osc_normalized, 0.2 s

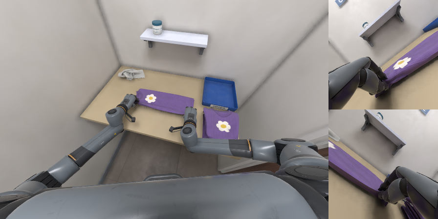R 502 -179 30, 52 -17 -83, 79 -28 55, 0, tips 15 39 124, 24 51 125, 6 53 126, -13 48 121. L 616 150 30, 52 -19 -84, -79 28 -55, 0, tips 15 -37 124, 24 -53 126, 6 -53 126, -13 -48 121. Base. Head -4 55. Camera 122 -5 628, 57 -4 -82, -7 -100 0

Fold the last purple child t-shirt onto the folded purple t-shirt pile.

[-0.023, 0.008, 0.000, 0.000, 0.000, 0.000, 1.00, 0.000, 0.000, 0.000, 0.000, 0.000, 0.000, 0.000, 0.000, 0.000, 0.000, 0.000, 0.000, -0.023, 0.013, -0.001, 0.000, 0.000, 0.000, 1.00, 0.000, 0.000, 0.000, 0.000, 0.000, 0.000, 0.000, 0.000, 0.000, 0.000, 0.000, 0.000, 0.000, 0.000, 0.000, 0.000, 0.000]
